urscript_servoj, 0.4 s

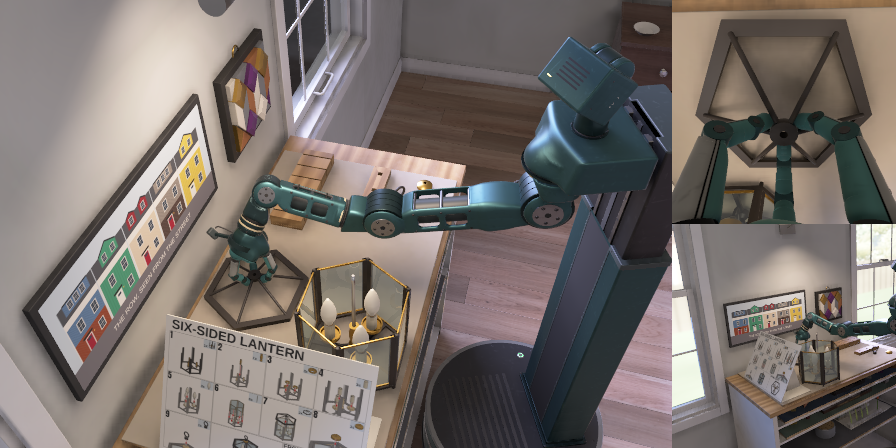R joints 13 70 37 29 -80 133, 715 -90 890, 0 0 -100, -81 -59 0, 29, tips 0 -23 153, 20 11 153, -19 11 153. Torso joints 523. Base. Camera 580 963 2116, -4 -70 -71, -100 9 -3
servoj([0.2236, 1.2303, 0.6403, 0.5137, -1.3963, 2.3204])
rq_move(205)
set_thumb([0.000, -0.023, 0.153])
set_index([0.020, 0.011, 0.153])
set_middle([-0.019, 0.011, 0.153])
set_torso([0.523])
set_base([0.000, 0.000, 0.0000])

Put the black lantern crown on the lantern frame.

servoj([0.2240, 1.2379, 0.6506, 0.5125, -1.4125, 2.3291])
rq_move(236)
set_thumb([0.000, -0.009, 0.146])
set_index([0.001, 0.000, 0.143])
set_middle([-0.003, 0.002, 0.144])
set_base([0.000, 0.000, 0.0001])
